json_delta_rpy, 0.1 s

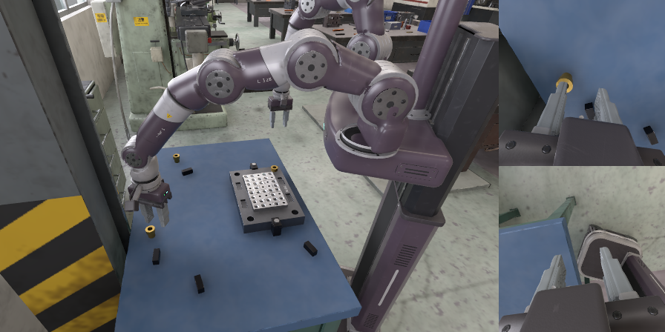R 341 -348 89, 0 0 -100, -88 -47 0, 48. L 558 299 71, -1 -1 -100, -100 3 1, 39. Base. Camera 165 767 649, 22 -79 -58, -96 -28 2

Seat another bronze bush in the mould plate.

{"left": {"position": {"x": 3.2, "y": 5.0, "z": -5.3}, "rotation": {"roll": 0.0, "pitch": 0.0, "yaw": 0.5}}}
